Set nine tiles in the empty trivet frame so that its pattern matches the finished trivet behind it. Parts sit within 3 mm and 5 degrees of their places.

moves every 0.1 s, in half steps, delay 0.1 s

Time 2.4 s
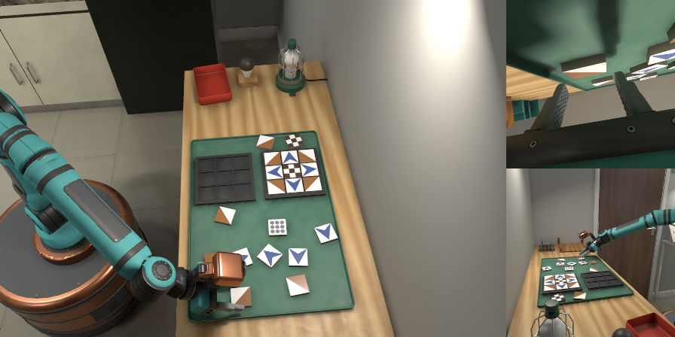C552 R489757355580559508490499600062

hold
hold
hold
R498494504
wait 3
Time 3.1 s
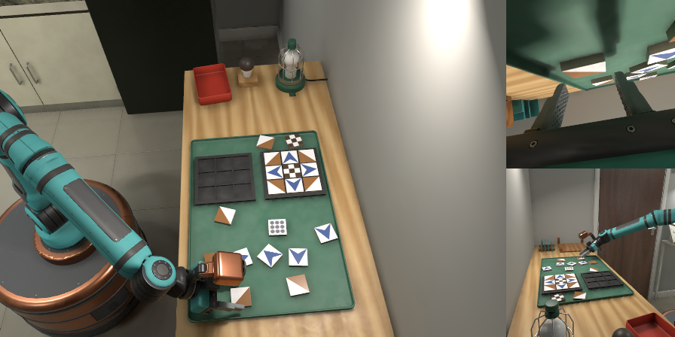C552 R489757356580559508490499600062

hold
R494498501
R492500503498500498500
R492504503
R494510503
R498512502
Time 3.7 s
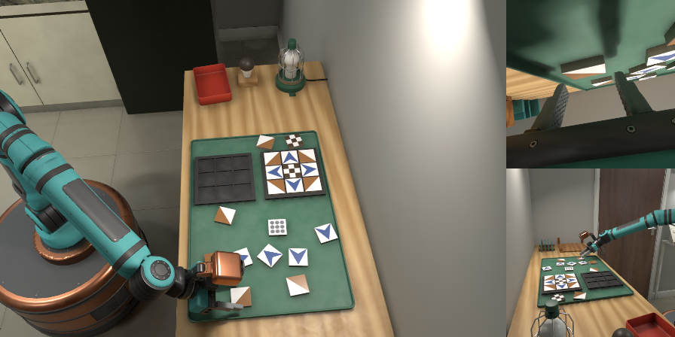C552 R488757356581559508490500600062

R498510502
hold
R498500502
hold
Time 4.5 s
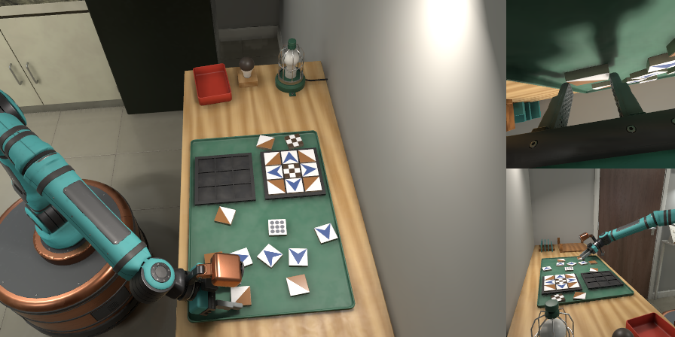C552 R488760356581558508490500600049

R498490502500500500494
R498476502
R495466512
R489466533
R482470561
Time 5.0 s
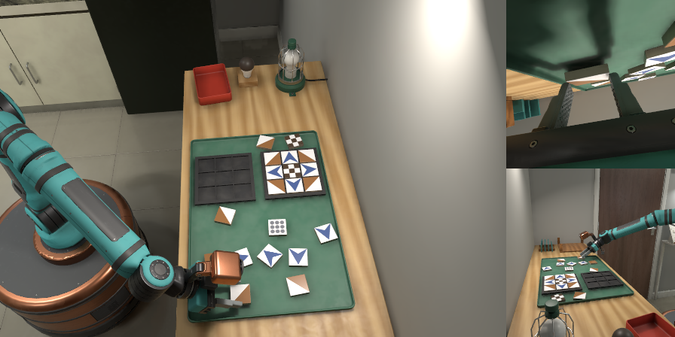C552 R487757356581559508490500600049

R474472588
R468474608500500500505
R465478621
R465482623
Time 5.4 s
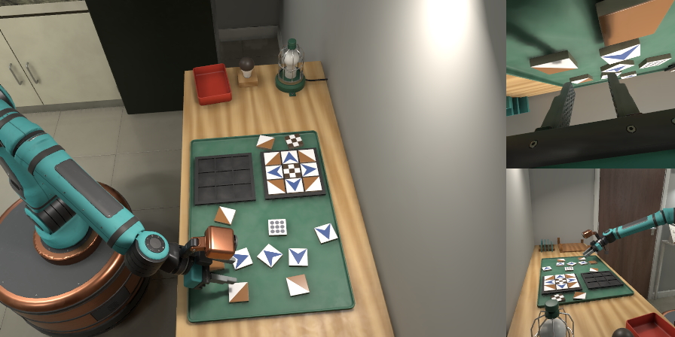C552 R483752371581558507491500600045

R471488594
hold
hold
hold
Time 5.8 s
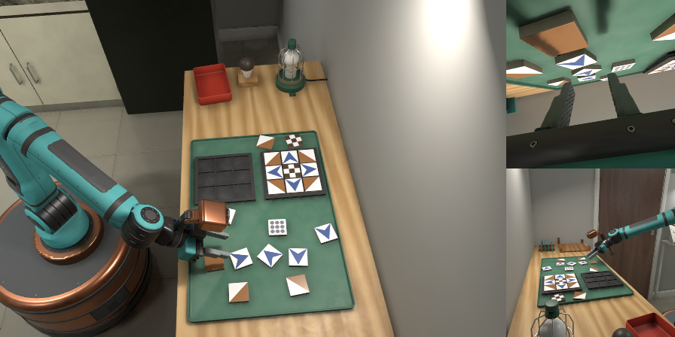C552 R479751385581559507491500600045

R500498502
R498496502500500500517
R501494492
R504492476
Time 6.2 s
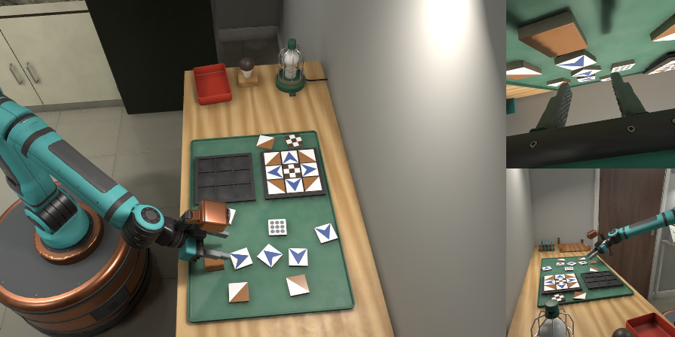C552 R479751386581559508490500600062

R513494447
R521502420500502500500
R525510402
R526516396500504500500
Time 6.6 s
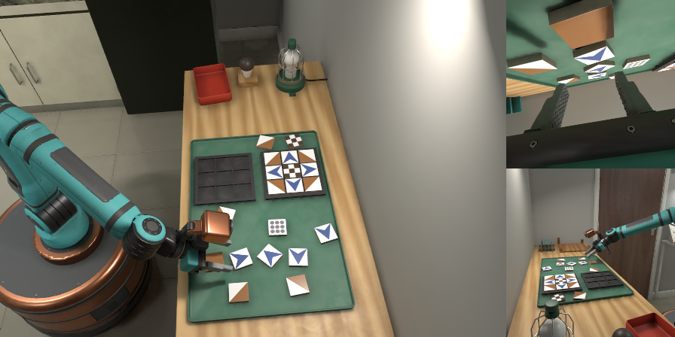C552 R482751376581559507491500600062

R522518410
R517520429
R510516457
R504508478
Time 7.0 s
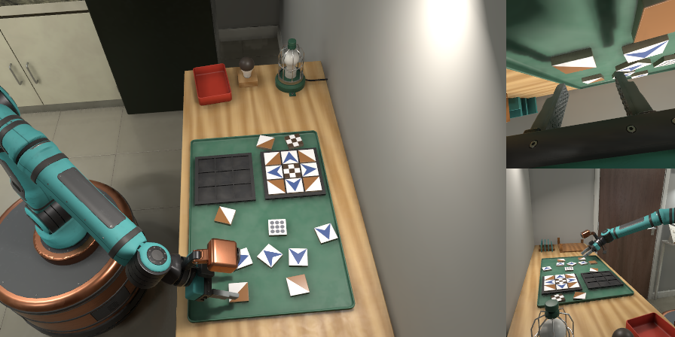C552 R486755361581559507492500600062

hold
hold
hold
R500510502
R500522502
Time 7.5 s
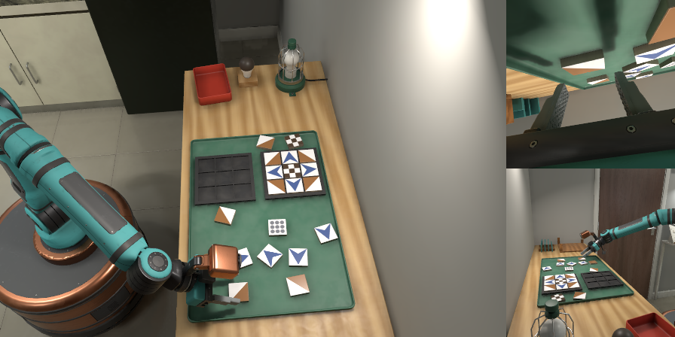C552 R486756359581559506492500600062

R500524502
R498516502
hold
hold
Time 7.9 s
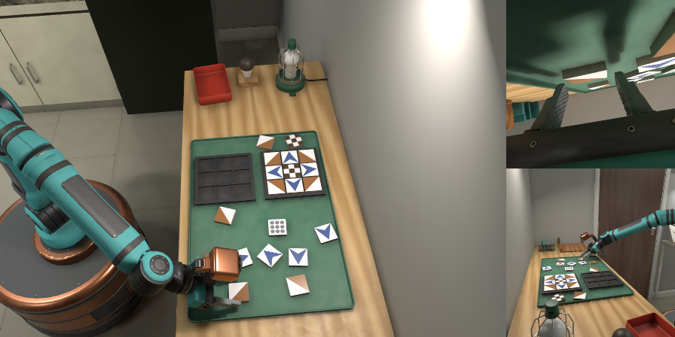C552 R486759359581559506492500600062

hold
R498498502500500500483
hold
hold
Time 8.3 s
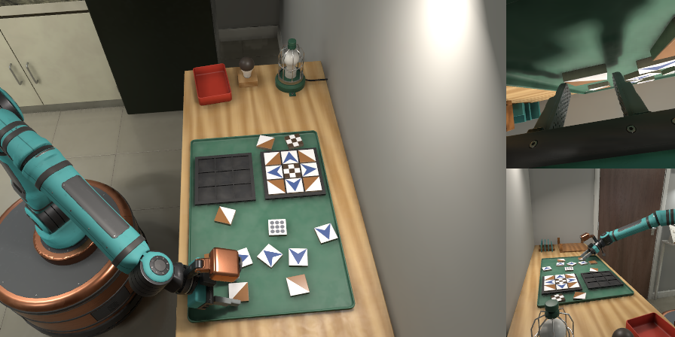C552 R486760359581559506492500600049

hold
R498496502
R498484502500500500494
R497470506
R494464522
R488468543
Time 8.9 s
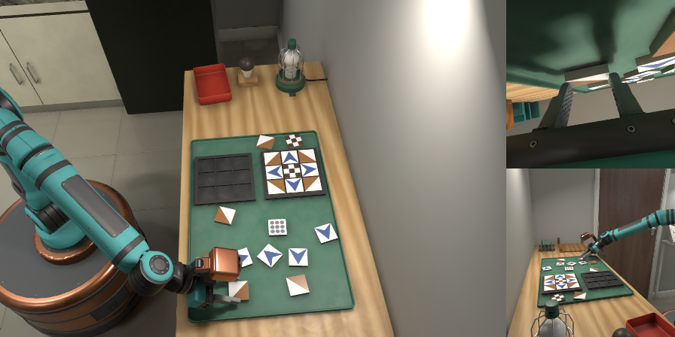C552 R486759359581559506492500600049

R479472572
R471472596
R467474614
R465478621
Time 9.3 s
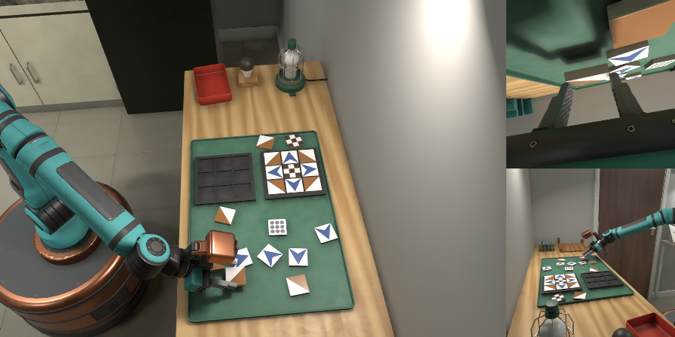C552 R484754369581559506493500600049

R465484623
R464488625
R464490625
R464492625
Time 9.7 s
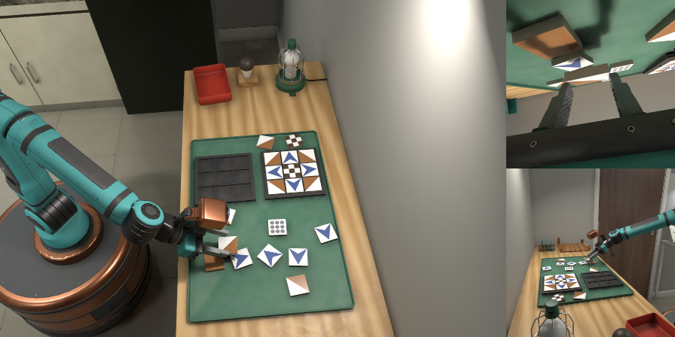C552 R478751390581559506493500600049

R462494625
R462494627
R462494627
R464494625
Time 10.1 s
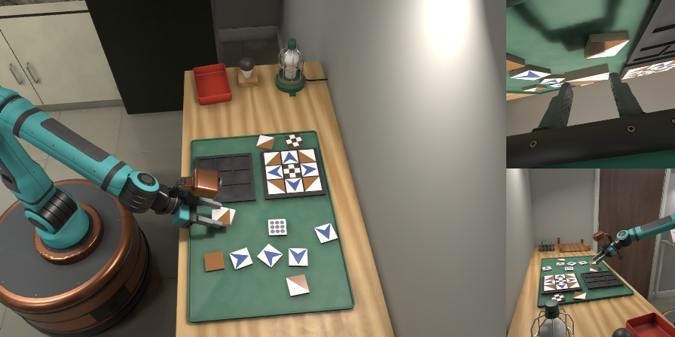C552 R472750411581559506493500600049

R464496625500498500500
R464498625
R464504625
R465506623
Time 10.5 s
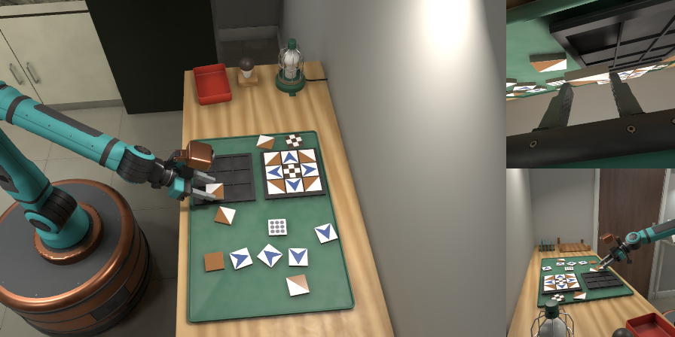C552 R466750433581559506492500600049

R465510617
R468512608
R474512588
R480512566
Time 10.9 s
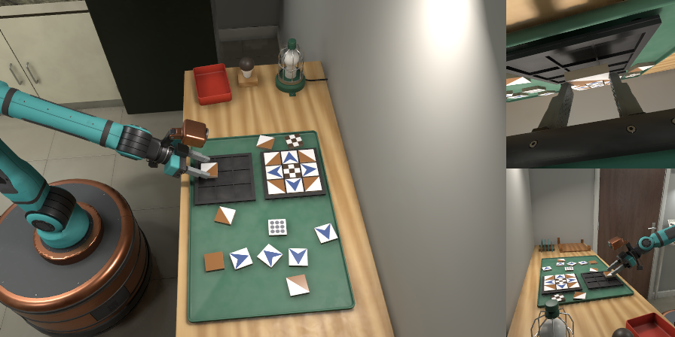C552 R461752453581559506492500600049

R488508539
R494502520
hold
hold
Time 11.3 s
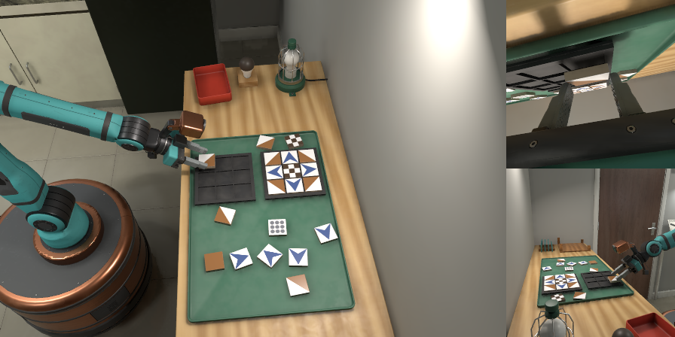C552 R458754461581559506492500600049

hold
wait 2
R498498498
R498498496
hold
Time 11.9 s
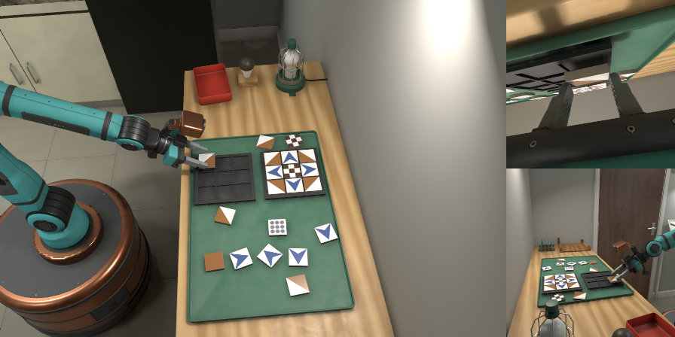C552 R458754462580559507492500600049

hold
hold
R496498500
R492500499500498498500
R492504499
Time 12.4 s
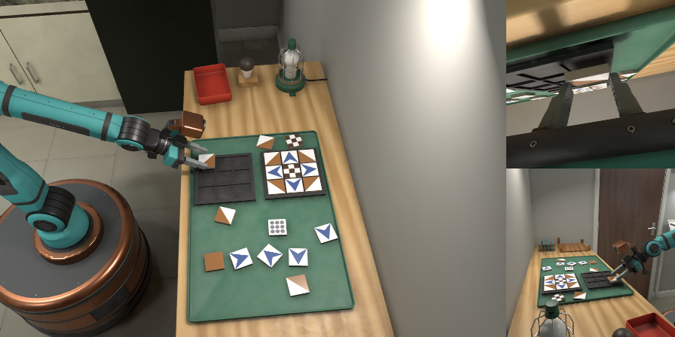C552 R458754461580559507492500600049

R494508499
R498508500
R498508500
R498508500
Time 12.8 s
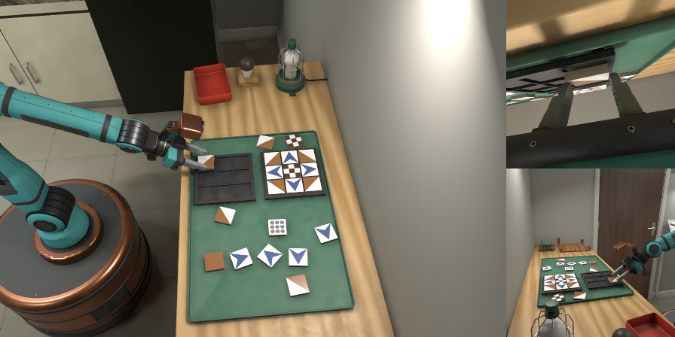C552 R458755461581558507491500600049

R498510500
hold
hold
hold
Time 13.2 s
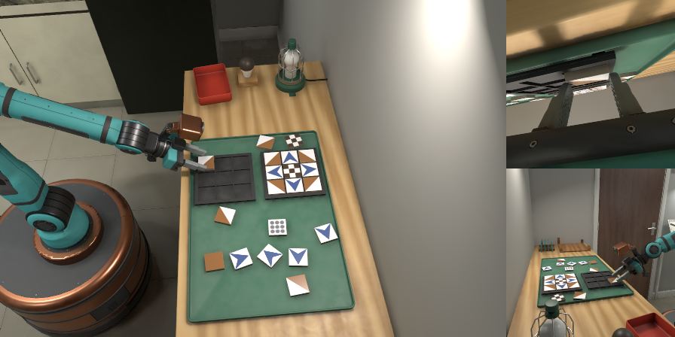C552 R458756461581558508491499600049

R498504500
R500500500
R500496500
R500494500
hold
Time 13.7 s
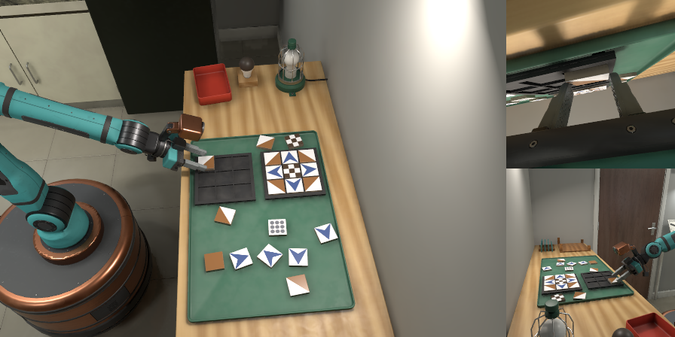C552 R458756461581558507491500600049

R498498500
R496504500
R498508500
hold
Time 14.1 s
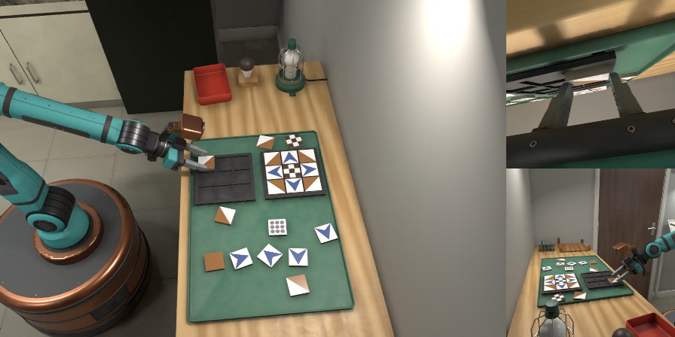C552 R458756461581558507491500600049

hold
hold
R498504500
R498500500
R498498500
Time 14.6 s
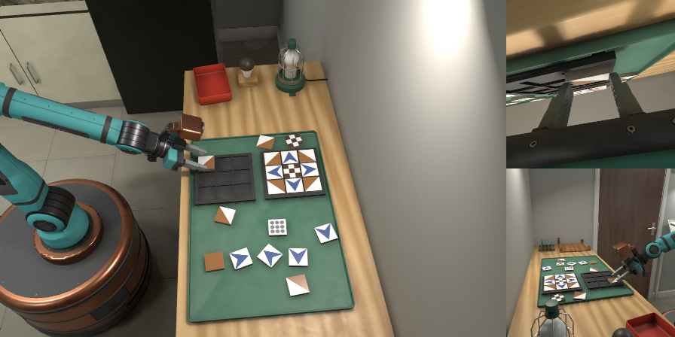C552 R458756461581558507491499600049

R498494500498498502500
hold
R498498500
R498504500
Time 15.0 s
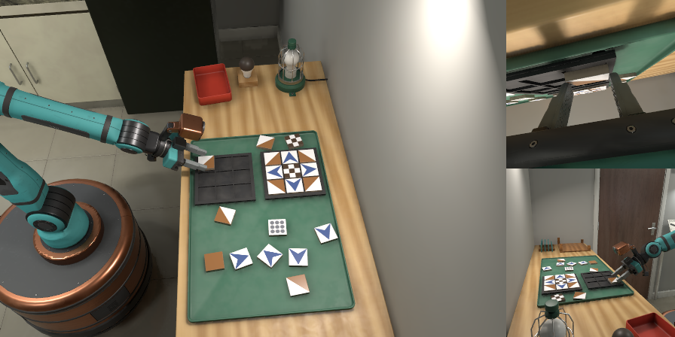C552 R458756461581559508490500600049

R498508500
hold
hold
hold
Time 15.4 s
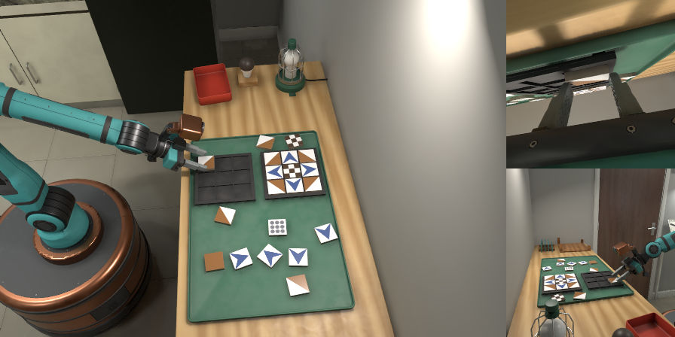C552 R458756461581558508491500600049

R498500500
R498494500500500500500
R498494498498500500500
R498494496498500500500
hold
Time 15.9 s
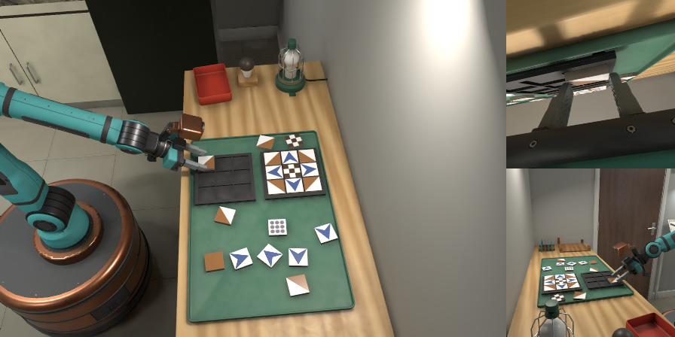C552 R458756461581558508491500600049

R498500498
R498506500
R498508500
R498506500
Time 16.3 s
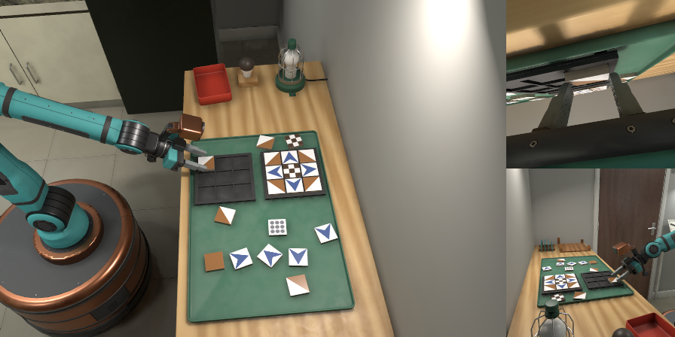C552 R458756461581558507491501600049

hold
hold
hold
R498498500500500500513
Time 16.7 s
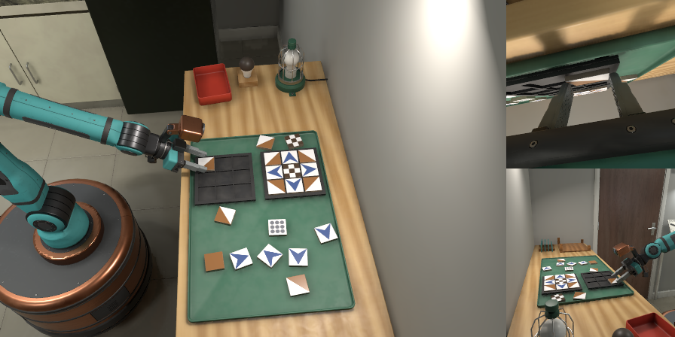C552 R458757461581558507491501600049

hold
hold
hold
R498492500
R498480500
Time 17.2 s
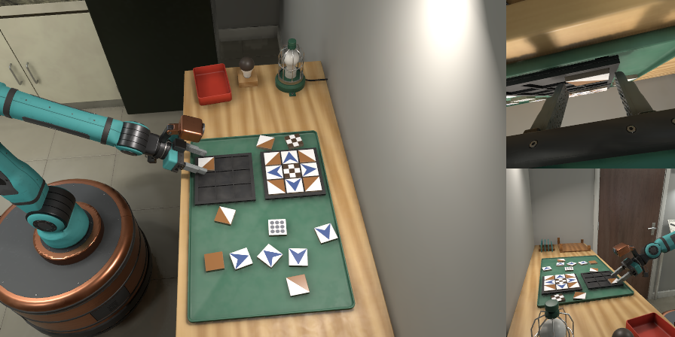C552 R458757461581558507490501600062

R503470490500502500500
R511470473500506502500
R521474448500512502495
R531480423500518502500
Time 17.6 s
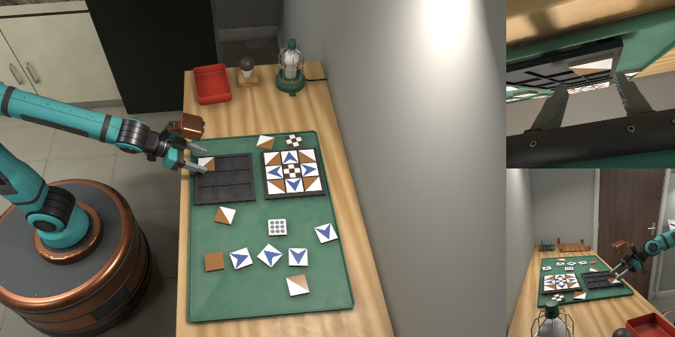C552 R458754459581558506492501600062

R539486403500522502500
R542494391500524502500
R545498386500526502500
R545502382500526502500
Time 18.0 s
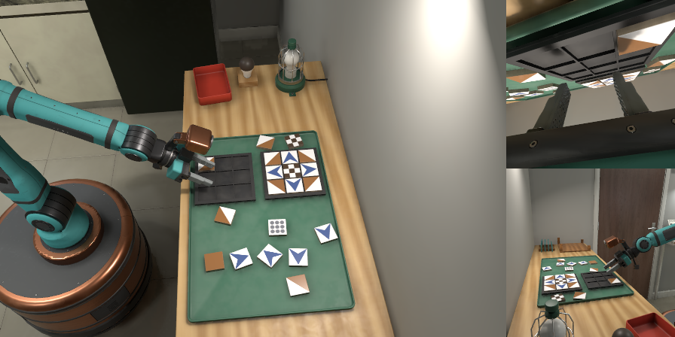C552 R466752442580560496505500600057

R545506386500526502500
R540514391500526502500
R535518407500522502500
R525520428500518500500
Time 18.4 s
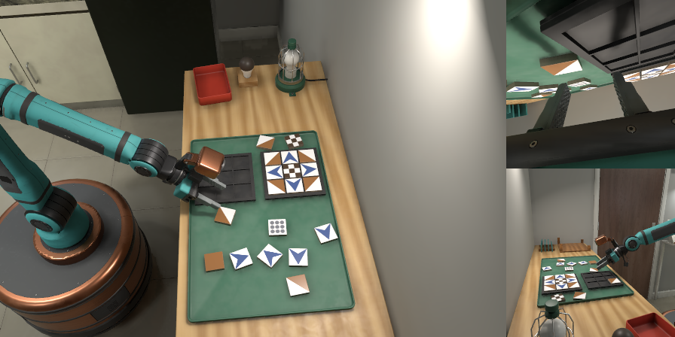C552 R473753425578561486518500598057

R516514453500512500500
R506506474
R501502490
hold
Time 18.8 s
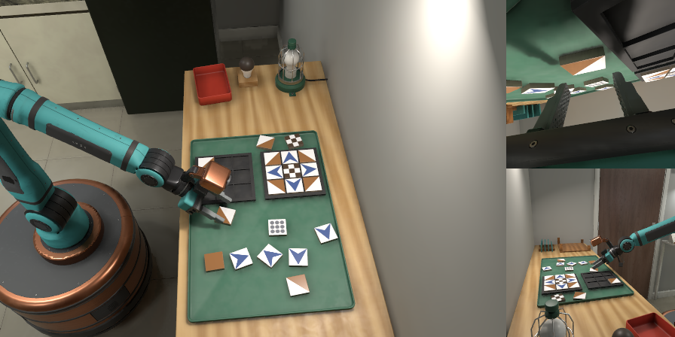C552 R476756415576562480526500597057

hold
hold
R500510502
R500522502
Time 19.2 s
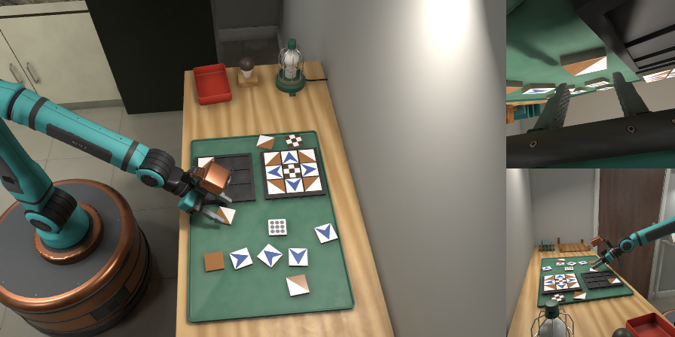C552 R476756415576562479526500596057

R500524502
R498516500
R498506500
hold
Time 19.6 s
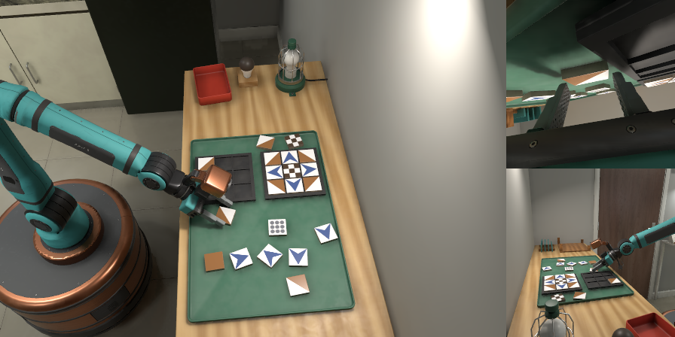C552 R477760415576562479526500596057

hold
R498500502500500500487
hold
R498498500
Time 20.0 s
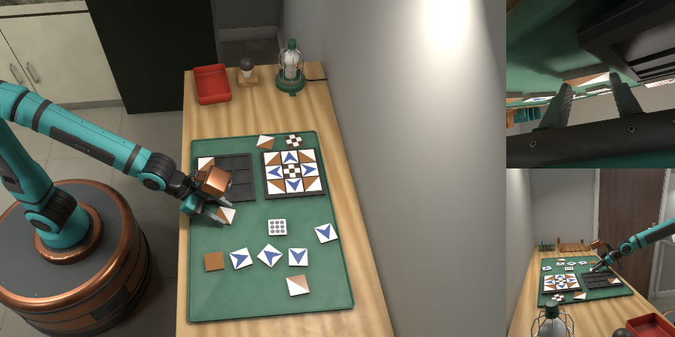C552 R477760415576562479526500596049

R498498500
R498496500500500500494
R498484500
R498472502
R500468504500504500500
R503472508500512500500
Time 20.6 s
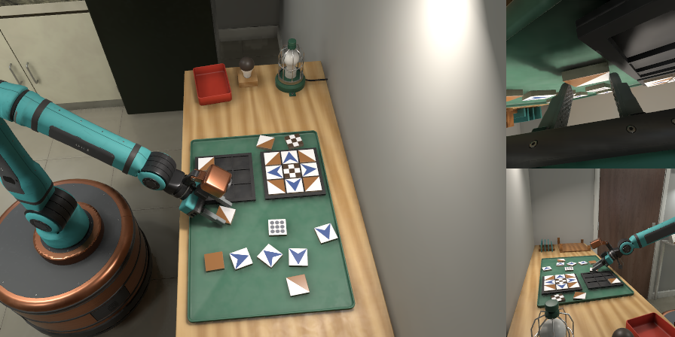C552 R476759415576562479526500596049

R505478512500520500500
R507482515500526500500
R508480517500530500500
R510480519498536500500
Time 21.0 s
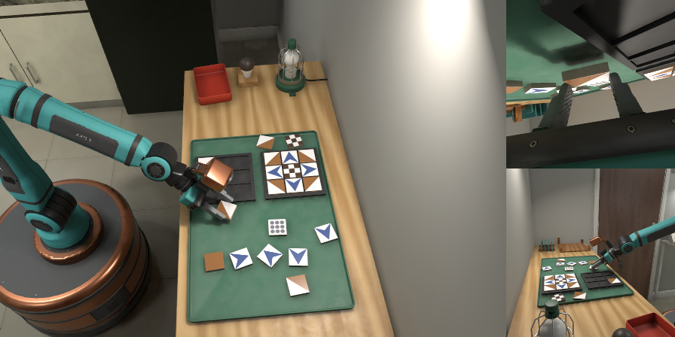C552 R477755416574562474533500594049

R514482521498542498500
R514484523498546498500
R516488526500548498500
R514490527500550498500
